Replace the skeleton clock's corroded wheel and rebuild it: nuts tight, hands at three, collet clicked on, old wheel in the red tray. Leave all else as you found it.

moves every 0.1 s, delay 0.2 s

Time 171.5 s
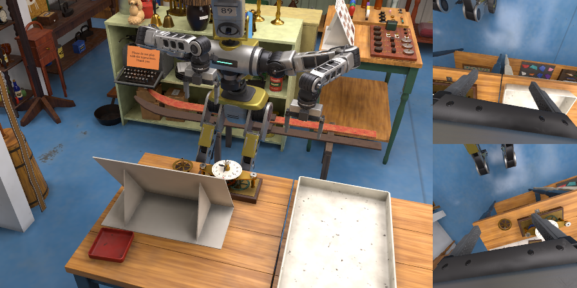C536 R483697593500600500593500464110e429653640 L578720568500600500593500464110e624667623

hold
B504500503
B516500510
B531501519
B545501527
R500501498 B554501533
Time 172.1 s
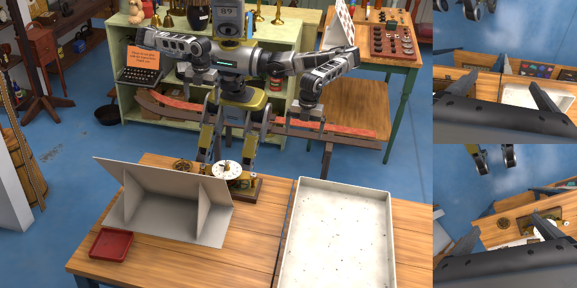C536 R483697587500600500594500467110e428653632 L579719565500600500594500467110e624667621

L501500500 B558502536
B557502535
B551502532
B541501526
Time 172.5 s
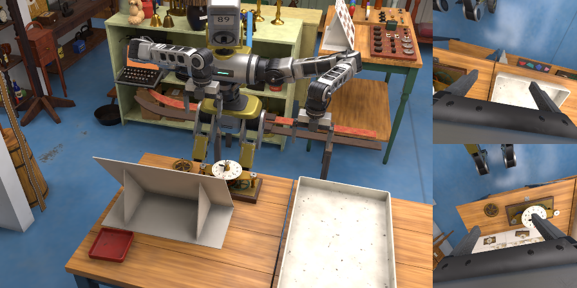C536 R487697561500600500597500476110e427653600 L584719548500600500597500477110e623667609

L500500501 B528501518
L499500501 B513500509
hold
hold
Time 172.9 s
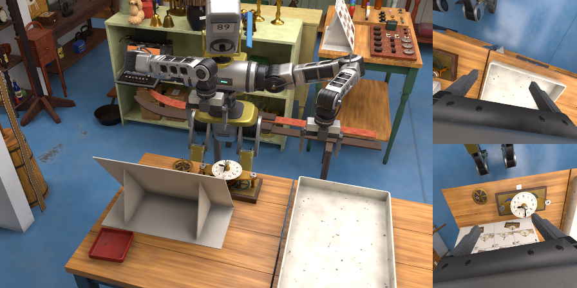C536 R490698546500600500598500482110e428653582 L588720540500600500598500483110e623667603

L500499500
hold
hold
hold
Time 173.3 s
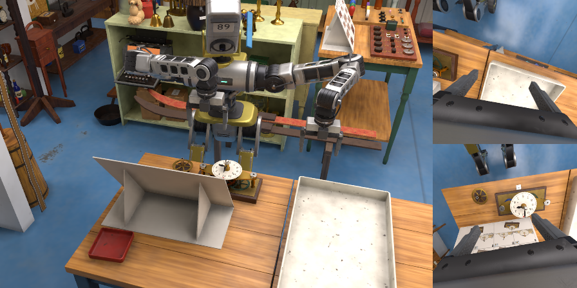C536 R490697547500600500598500482110e428653583 L588719541500600500598500482110e623667604

hold
L501500500
L502500501500499500500
L503500501500498501500
L505500501500498501500e502502504
L507500502500497501500e503502506
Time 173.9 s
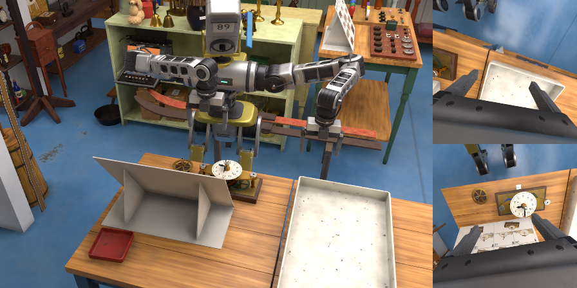C536 R490697547500600500598500482110e428653583 L588719541500600500599500484110e623668604

L507499502500496502500e504505507
L508500502500496502500e504506507
L508501503500496502500e504508507
L508501503500496503500e505509508
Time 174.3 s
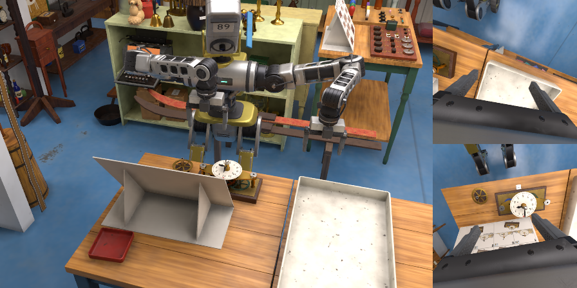C536 R490698547500600500598500482110e428653583 L591719542497600500599503489110e625670607

L508502503500495504500e505511507
L507503503500495504500e505512507
L505504503501496504500
L504505503501496504500
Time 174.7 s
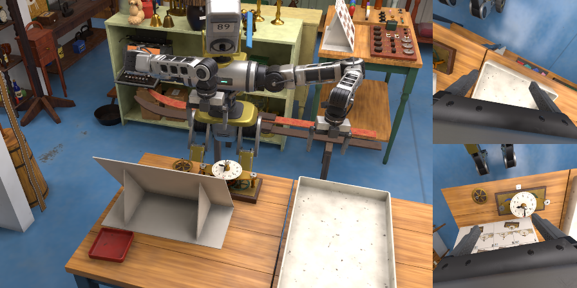C536 R490697547500600500598500482110e428653583 L595720543492600499600508496110e627674610

L502506502501497505500e503516502
L500505501501497505500e503518501
L498506500501498505500e502518498
L495505499501499505500e501517495
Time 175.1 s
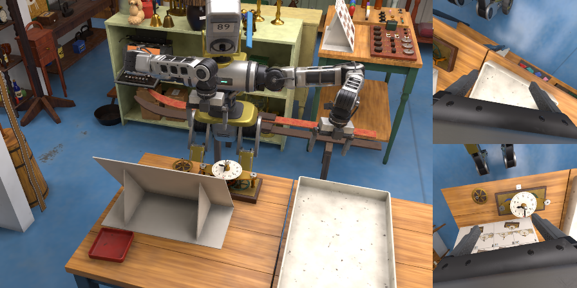C536 R490697547500600500598500482110e428653583 L596722544484599500599516501110e628681611

L493505497501500505500e501516492
L491504496501500504500
L489503495501501503500
L487502495502502503500e497514486
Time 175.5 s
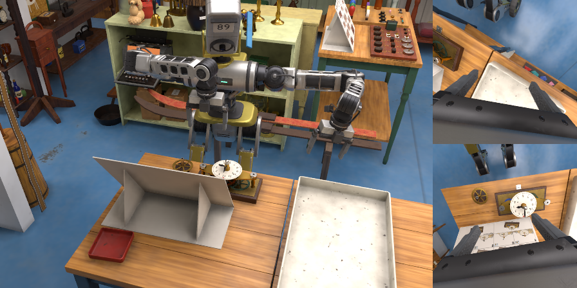C536 R490697547500600500598500482110e428653583 L593724543477597501597523502110e628688609

Re499498500 L485500493501503503500e495510485
Re499499501 L484498492501504502500e495506484
L484496492500504500500e494505482
Re500500501 L485494492500505499500e493502483
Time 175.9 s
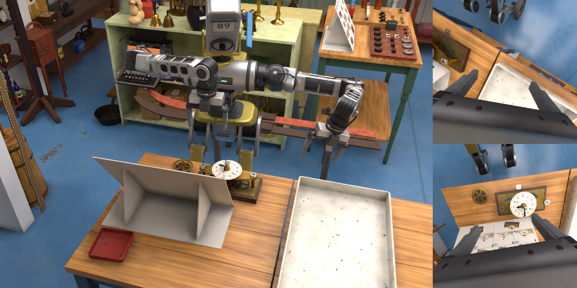C536 R490698547500600500598500482110e428653583 L587725540474596504596527498110e627692602

L485493493500505499500e494499483
Re500500501 L486491492500504498500e493495484
L487490492499504497500e493493483
Re500499501 L488489493499504496500e492491485
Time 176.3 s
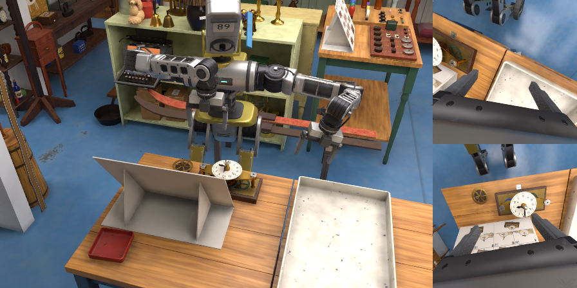C536 R490697547500600500598500482110e428653583 L580722536476597506597524492110e624692594

Re500503499 L490488494499504495500e493490486
L492487494498503495500e493489489
L493487494498503495500e493487490
L495487495498502495500e493488490
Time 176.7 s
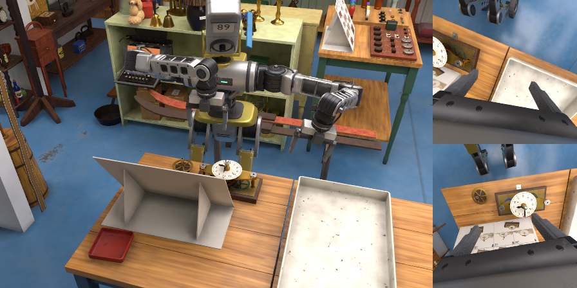C536 R490697547500600500598500482110e428653583 L576716533483598505597517486110e620688588

L496487496498501494500e494486493
L497488496498501494500e495486495
L498488496498501495500e495488495
L499489497499501496500e495490495
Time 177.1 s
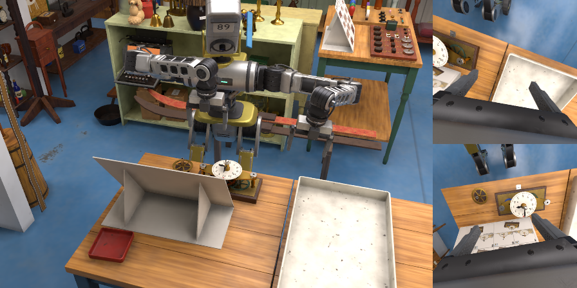C536 R490697547500600500598500482110e428653583 L574711531492600503598509483110e618682585

L500490498499501496500e496490497
L500492499499500496500e496491497
L500493499499500497500e498494499
L500495499499500498500e499493501
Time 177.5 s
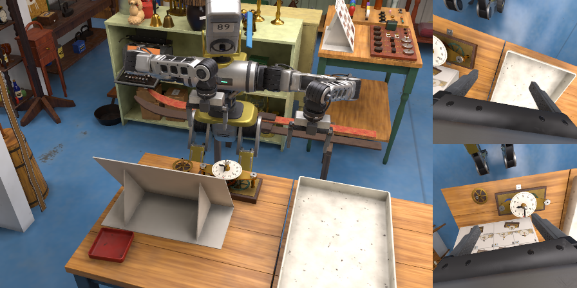C536 R490697547500600500598500482110e428653583 L574707530498600501598502482110e616678583

L500497499e499496500
hold
hold
hold
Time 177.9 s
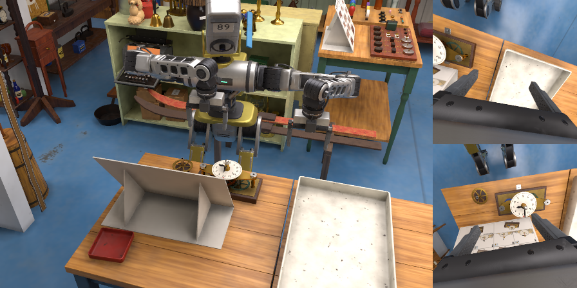C536 R490697547500600500598500482110e428653583 L574705530500600500598500482110e615676583

R511503494500502500460 L499507500500500500460
R523508488500505500460 L497515499500500500460
R534520482500508500460 L497524497500500500460
R537529480500510500460 L496528496500500500460
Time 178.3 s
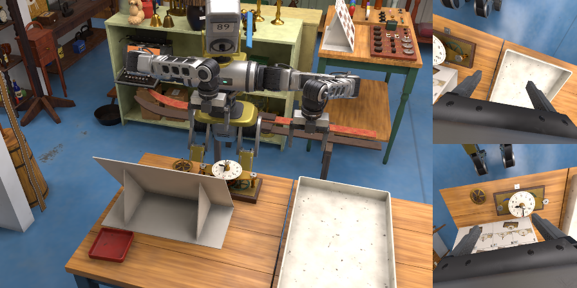C536 R494699545500600500598500479081e433654581 L573708530500600500598500482070e616677583

R528537485500509500460 L496524497500500500472
R517540491499507500485 L497517498
R507535496 L498508499
R502528499500501499500
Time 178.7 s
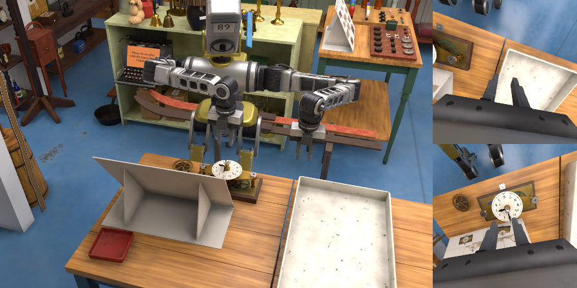C536 R506714539499600500594501466026e445661576 L572718529500600500598500482028e616680583

R499519500 L500500500
R499511500
R500505500
hold
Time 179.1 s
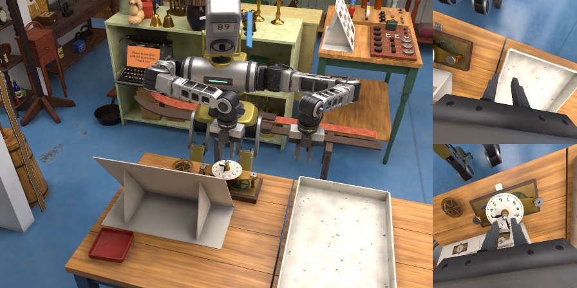C536 R507722539500600500594500465026e444666575 L572719528500600500598500482028e616680583

hold
hold
R500500500500505500500
R500500500500510500500
R500500501500512500500
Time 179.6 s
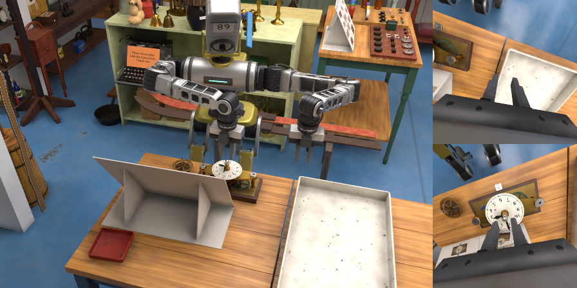C536 R507723539500600500594500465026e444666575 L572719528500600500598500482028e616680583

R500502501500511501500e502495502
R500509500500507501500
R501516500
R500516500
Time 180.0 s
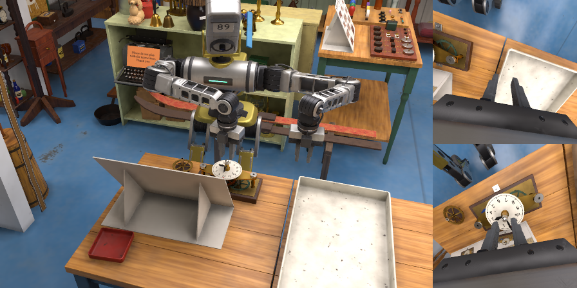C536 R507724539500600500587500450026e445665575 L572719528500600500598500482028e616680583

R500511500
R500506500
hold
hold
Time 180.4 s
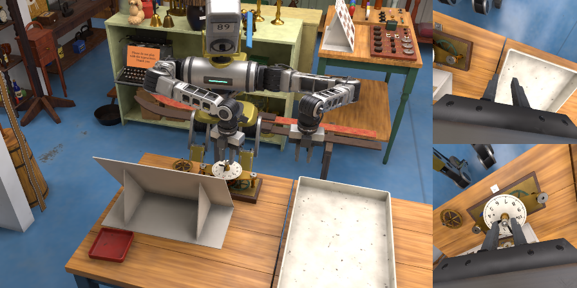C536 R507730539500600500586501449026e445667574 L572719528500600500598500482028e616680583

R500500500500500500474
hold
hold
hold
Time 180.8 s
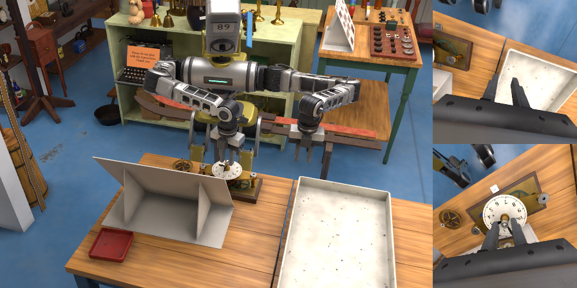C536 R507730539500600500586501449013e445667574 L572719528500600500598500482028e616680583

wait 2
R500497500 L490499502
R500492500 L478498504
R500482500 L464497506
R498476501 L455496508e481488481
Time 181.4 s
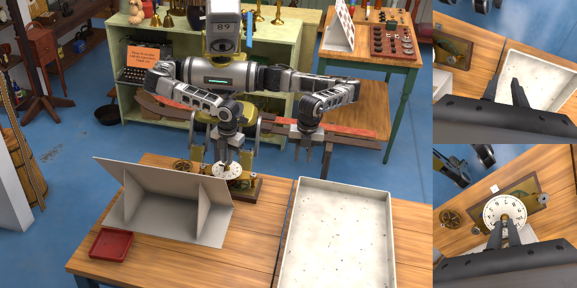C536 R507730539500600500586501449013e445667574 L569719529500600500598500482028e615679581

R487477502 L450496509
R472482504 L450496509
R458493507 L449498509
R450503509 L449499509
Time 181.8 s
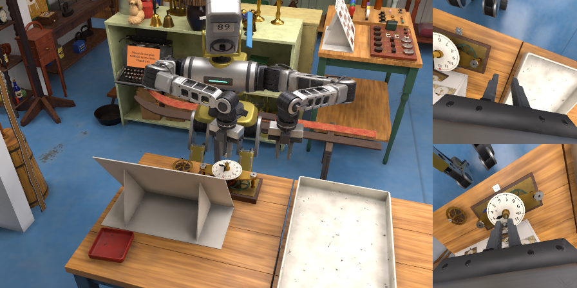C536 R503720539500600500586500449013e439662576 L549717532500600500598500482028e605675572

R446513509e450502514 L449500509e467490480
R447519509e453505516 L450502509e465490482
R450524508500500500500e457510516 L451506509
R453529508e461514516 L453510509
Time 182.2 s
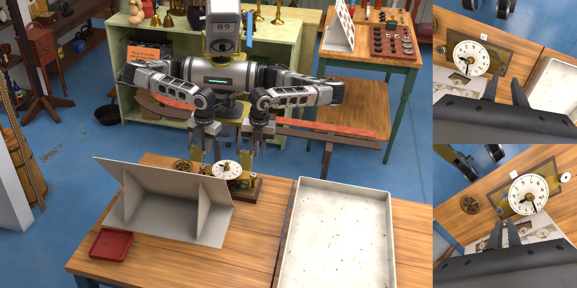C536 R482723542500600500586500449013e418663582 L527717535500600500598500482028e591671563

R457535507e466517515 L462517507
R463540506e473519512 L473523505
R474542504 L486525502
R484542503 L496523500
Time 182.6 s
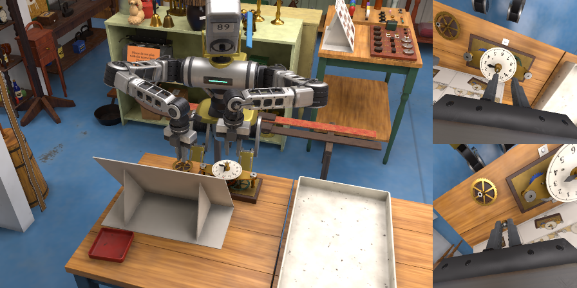C536 R462736545500600500586500449013e403670588 L509722539500600500598500482028e578672557

R493537501 L501518500
R498530500 L501513500
R500522500 L500507500
R500514500 L500503500500501500472
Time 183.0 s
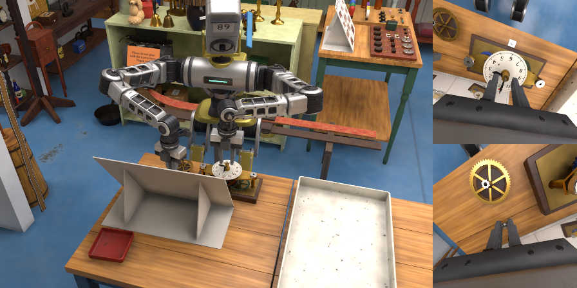C536 R456753546500600500586500449013e401678587 L507731539500600500598500482028e577676555

R500507500
R500504500500500500513 L500500500
hold
hold
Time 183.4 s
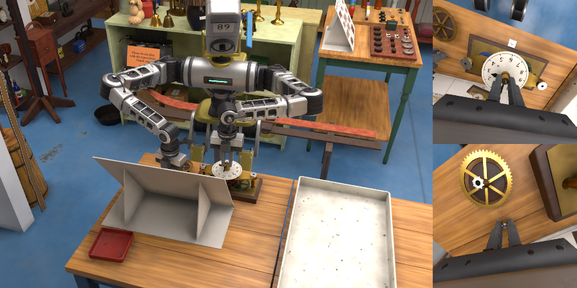C536 R456758546500600500586500449013e401680587 L507733539500600500598500481015e577676555

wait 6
L500500501
hold
hold
R500495500 L499493500
R500490500 L499485500
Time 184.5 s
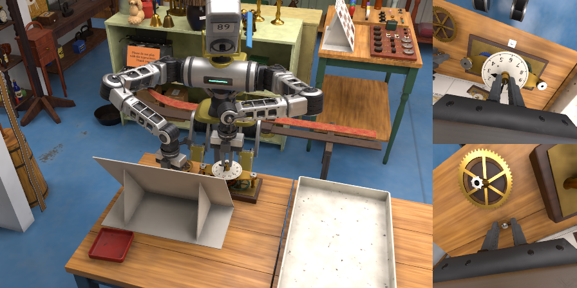C536 R456759546500600500586500449026e401680587 L507733539500600500598500481015e577676555

R500485500 L500477501
R500480500500501500503 L502473501
R504470499500507500500e502482503 L514475501
R511463498500515500500 L528481501
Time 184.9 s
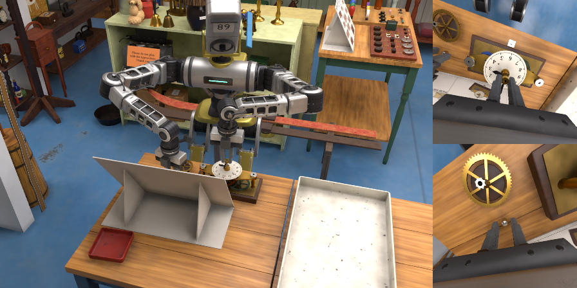C536 R456754546500600500586500449027e400677588 L507725539500600500598500481015e577672556

R522458497500523500500 L543493502500499500500e539499516
R532458495500530500500 L552504503e547505521
R541462493500533500500 L555513504
R547468492501533500500 L554519504
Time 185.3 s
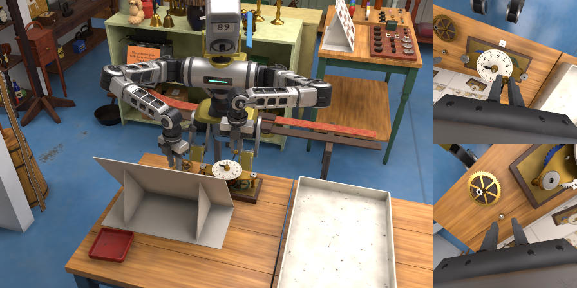C536 R462738545500600500570500428029e407667586 L521720540500600500598500482015e592672563

R550474492501534500500 L551524503
R552478492500534500500e548483488 L548529503
R554484491499533500500 L544535503
R554491491499532500500 L538540502
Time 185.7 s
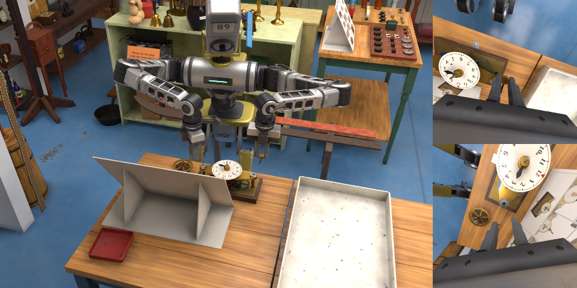C536 R483724542500600501527501404029e426660580 L543728542500600500598500482015e610680575

R546503492500527499500 L527542501
R534514494500520499500 L517542501
R518525497499510500500 L507537500499499500500e504507505
R506529499499503500500 L502531500
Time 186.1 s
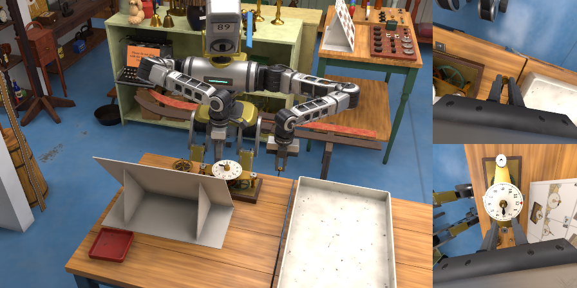C536 R504723539500600501484501401029e445660577 L558746543500600500598500482015e618688584

R500524500 L499521500
R499516500 L499514500
R500508500 L500507500
R500504500500500500471 L500504500500500500513
